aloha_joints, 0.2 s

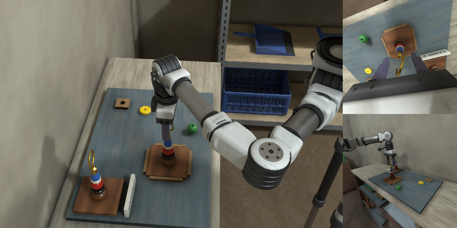R joints -75 90 83 115 87 97 130, 665 135 179, 0 -1 -100, -17 99 -1, 60. Torso joints 654. Base. Camera 375 946 1045, 24 -69 -68, -95 -32 -1
[-1.307, 1.565, 1.441, 2.001, 1.521, 1.684, 2.274, 0.54, 0.654, 0.000, 0.000, 0.000]

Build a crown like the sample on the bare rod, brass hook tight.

[-1.308, 1.560, 1.443, 2.004, 1.530, 1.684, 1.789, 0.54, 0.656, 0.000, 0.000, 0.000]
